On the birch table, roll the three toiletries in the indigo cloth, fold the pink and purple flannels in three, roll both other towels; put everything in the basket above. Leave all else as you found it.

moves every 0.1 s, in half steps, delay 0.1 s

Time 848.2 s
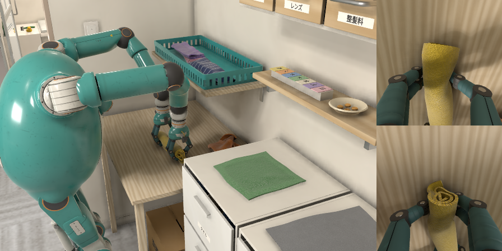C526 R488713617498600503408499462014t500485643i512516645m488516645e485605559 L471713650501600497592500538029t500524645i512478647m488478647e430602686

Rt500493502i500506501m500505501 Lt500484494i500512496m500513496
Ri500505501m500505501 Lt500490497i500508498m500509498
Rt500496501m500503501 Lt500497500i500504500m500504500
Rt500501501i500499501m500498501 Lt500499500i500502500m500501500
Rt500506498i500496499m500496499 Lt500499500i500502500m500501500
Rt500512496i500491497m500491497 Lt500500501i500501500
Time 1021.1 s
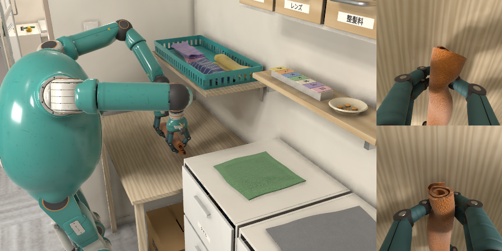C526 R487701614502600505408504462006t500487644i512512646m488510646e489615541 L473701648504600498592497538009t500514644i512488645m488489645e429593686

hold
hold
R495482497502500496500 L495482497502500496500e495476496
R487460494503500493500 L487460494503500493500e488454497
R480432491504500491500 L479432492504500491500e478434500
R472418489503500493500i500488496 L474418490503500493500i500510497
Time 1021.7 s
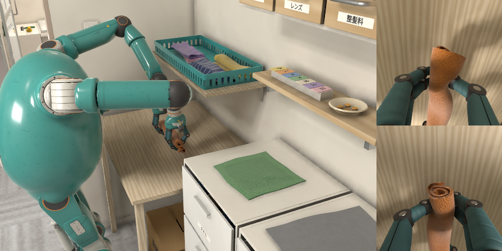C526 R485695613505600507408508462006t500487645i512512646m488510646e490610538 L471695647508600500592493538009t500514644i512488645m488489645e426584686

R477406489506500492500 L477406492503500493500
R482406491505500494500 L482406491503500493500
R487414494503500495500 L488414492503500493500t500486494m500509497
R493420497504500495500i500489495 L493420497504500495500e465448499
R495422496504500495500t500515493 L496422498504500495500e466452497
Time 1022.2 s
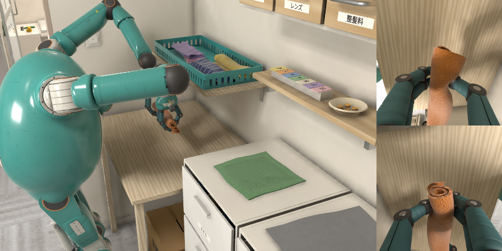C526 R480670611512599512409516463006t500487645i512511646m488510646e489595532 L466670645516599503591484538009t500515645i512489645m488489645e415566687

R498422495504500495500 L498420495504500495500e466456497
R498422495504500495500 L498422495504500495500e466460497
R498420495504500495500 L498420495504500495500m500509497e466464497
R498422495504498495500 L500422496504500495500e467466495
R500422496504498495500 L500422496503498495500e468468494
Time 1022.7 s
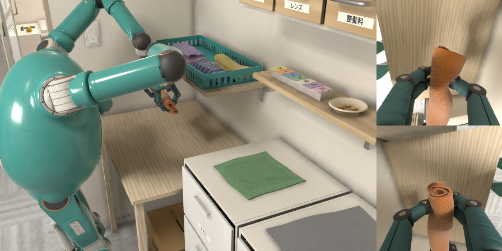C526 R480648609517597516410522463006t500487645i512510646m488510646e486583526 L466648644520598507590479537009t500515645i512489645m488490645e406555686

R500424496504500495500 L500424496504498495500e470470493
R503424495504500495500 L503424495504500495500e474472490
R506420496506500492500e483460485 L506420496503500493500
R508418497505500489500e479458488 L510418498504500491500
R513412500503500488500 L515412501505500489500i500510497
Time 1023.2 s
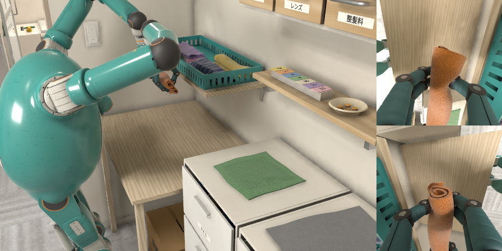C526 R481626608522595521411529464006t500487645i512510646m488510646e481573522 L467626643526596510589472537009t500515645i512489645m488490645e397547684

R523414502502500490500 L521414503505500489500
R529420505504500491500 L529422505505500489500
R532426506505500489500 L534428507505500489500t500484493
R536442508503500488500 L536440508505500489500i500509496
R540458510503500488500m500490496e491484505 L539456512505500489500m500509497
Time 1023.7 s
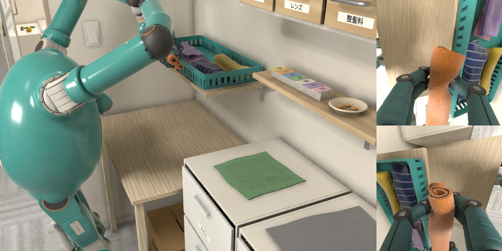C526 R488604609531592525415539465006t500487645i512510646m488509646e478566522 L474604644536592515585462535008t500515645i512490645m488490645e394543681

R547472513505500489500 L546474515505500489500
R556482518505500489500 L555484519505500489500
R568490524505500489500 L568490525503500488500
R578490528505502489500 L578492531503500488500
R585492531504502486500 L586494534505500489500e539516483
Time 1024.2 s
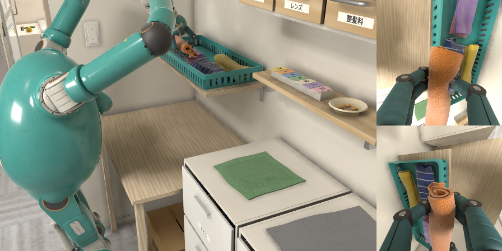C526 R504597614540587528419548467006t500486645i512510645m488509646e479567526 L490597649544588518581452534008t500516645i512490645m488490645e401546678

R588494533504500486500 L589494536506500487500e543518480
R587494532505500489500 L586494534506500487500e544522481
R587502532505500489500 L583502535505500489500e548528483
R588510535 L587512537
R586524534500502496500e504520557 L587528537
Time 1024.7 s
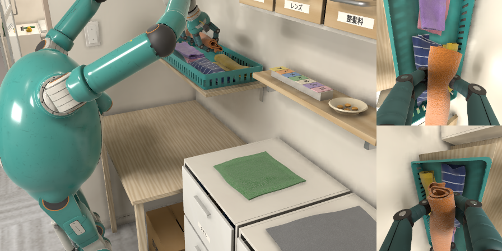C526 R528596624548582531424557469006t500486645i512510645m488509645e481571538 L514596659552582522576443531008t500516645i512490645m488491645e415553673

R574530531e501520554 L574532531
R556528522499502497500 L555528524
R530520512 L529520514
hold
hold
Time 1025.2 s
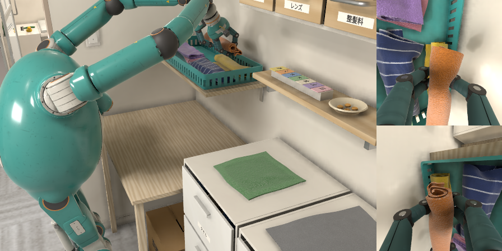C526 R543603630549582530424557469006t500486645i512510645m488509645e481575548 L529603665553582522576443531008t500516645i512490645m488491645e425562668

hold
hold
hold
R501500498
hold
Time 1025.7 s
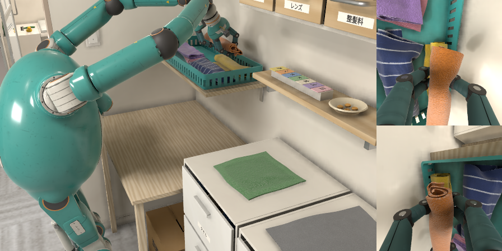C526 R543603630550582530424557470006t500486645i512510645m488509645e481575548 L529603665553582522576443531008t500516645i512490645m488491645e425562669

R501502498 L501502498
R504506495498500504500 L504508497498500504500
R508514493497500507500 L509514495497500507500
R513522491497500507500 L513520491497500507500
R514526489497500505500 L512526488497500505500
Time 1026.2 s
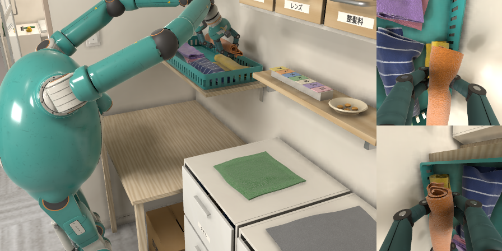C526 R544605629547584529422554469006t500486645i512510645m488509646e482577549 L530605664550584520578446532008t500516645i512490645m488491645e428566666

R512526488497500505500 L511528490497500505500
R511524492497500507500 L510524494499500506500
R509524495497500507500 L508526497499500506500
R507524499497500505500 L507524499497500505500
R505522498496500503500 L506522501497498505500
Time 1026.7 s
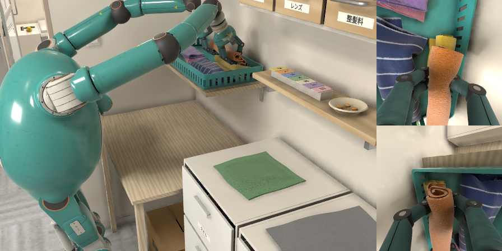C526 R547612627541587526419548467006t500487645i512510645m488509646e483581551 L532613662545587518581451533008t500515645i512490645m488490645e433572662

R505522498496502505500 L504522500497500505500
R505522498497502505500 L503520499497500505500
R503522499497500505500 L502522501497500505500
R501522498 L503524499498500504500
R500520500498500504500 L502522501500500504500
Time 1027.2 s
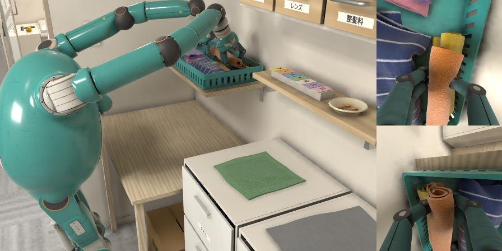C526 R548619627537590524417544466006t500487645i512510646m488509646e483584554 L533619662540590516583457534008t500515645i512490645m488490645e436577659

R500516500497500505500 L500518500500500504500
R500512500 L500512500498500504500
hold
hold
hold
